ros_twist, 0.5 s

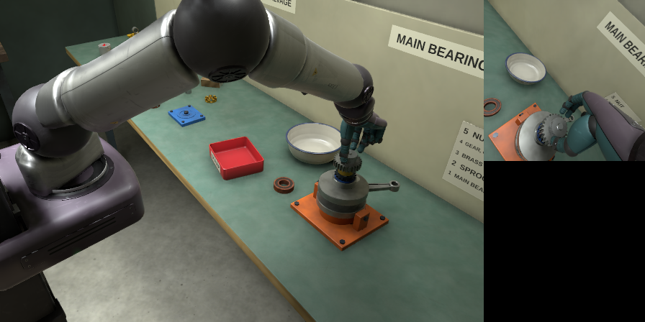R 597 -208 191, 0 0 -100, 98 19 0, 45, tips 18 15 125, 24 75 125, 6 75 125, -10 40 66, -22 39 60. Base. Camera -71 -602 692, 53 62 -58, 75 -66 -1

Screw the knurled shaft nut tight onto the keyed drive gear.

twist: {linear: {x: -0.012, y: 0.000, z: -0.002}, angular: {x: 0.00, y: 0.00, z: 0.21}}
gripper: {position: 0.014}
thumb: {thumb_x: 0.000, thumb_y: 0.078, thumb_z: -0.025}
index: {index_x: -0.005, index_y: -0.035, index_z: -0.010}
middle: {middle_x: -0.002, middle_y: -0.035, middle_z: -0.014}
ring: {ring_x: 0.000, ring_y: 0.000, ring_z: -0.009}
little: {little_x: 0.002, little_y: 0.000, little_z: -0.008}
cmd_vel: {linear: {x: 0.000, y: 0.000}, angular: {z: 0.002}}
